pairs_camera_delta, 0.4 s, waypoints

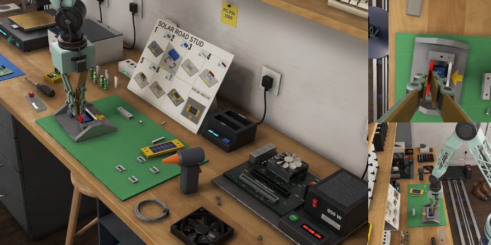R -366 -51 1763, -7 82 57, 83 -28 49, 7. Base. Camera 977, 5 -85 -52

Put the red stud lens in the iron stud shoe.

position x=+1 y=+4 z=+1 rotation rx=+0.2 ry=+0.2 rz=-0.2 grip=-7 | base forward=+0 left=+0 turn_left=+0.0
